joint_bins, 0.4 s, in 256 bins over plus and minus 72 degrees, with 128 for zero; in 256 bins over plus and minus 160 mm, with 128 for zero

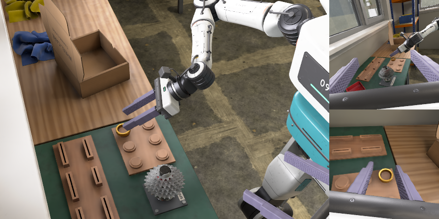R joints 54 67 -72 129 16 -80 -91, 526 -337 83, 76 -27 -59, -36 -93 -3, 53. L joints 16 50 13 129 -66 64 -29, 398 145 329, 35 -93 -14, -94 -35 -4, 128. Torso joints 310. Camera 819 542 1099, -29 -62 -73, -91 42 0

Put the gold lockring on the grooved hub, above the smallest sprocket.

125 130 126 126 123 133 127 105 128 128 128 128 128 128 128 255 128
